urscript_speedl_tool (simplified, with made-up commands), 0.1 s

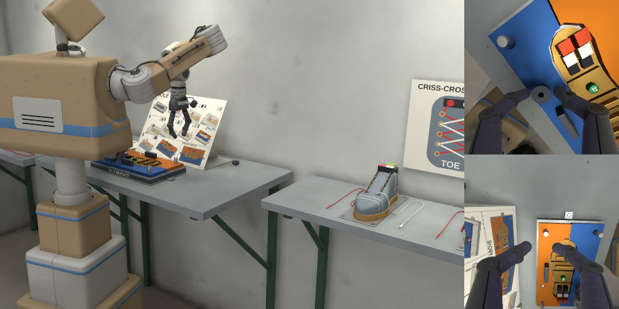R -200 431 1787, 0 100 0, -62 0 -78, 30, tips 0 -23 146, 0 24 146. L -465 530 1803, 0 100 0, 92 0 39, 34, tips 0 26 146, 0 -25 146. Base. Camera 593, 0 28 96, 100 0 0

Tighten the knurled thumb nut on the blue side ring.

right: speedl(in_tool([0.000, 0.000, 0.000, 0.00, 0.00, 0.00]), a=5)
right: rq_move(194)
right: set_thumb([0.000, 0.000, 0.000])
right: set_index([0.000, 0.000, 0.000])
left: speedl(in_tool([0.007, -0.005, 0.001, -0.04, 0.07, -2.08]), a=5)
left: rq_move(186)
left: set_thumb([0.000, 0.000, 0.000])
left: set_index([0.000, 0.000, 0.000])
set_base([0.000, 0.000, 0.00])
